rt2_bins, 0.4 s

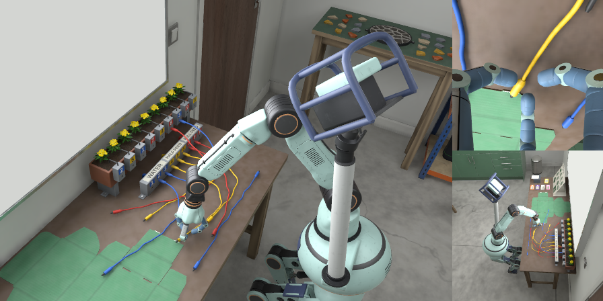R 397 271 16, 5 12 -99, -94 34 0, 27, tips 0 -21 132, 19 11 133, -18 11 132. Base. Camera -55 1090 1228, 29 -70 -65, -89 -44 8

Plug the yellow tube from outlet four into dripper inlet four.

0 127 134 124 128 128 126 207 128 128 128 128 128 128 128 128 128 128 128 128
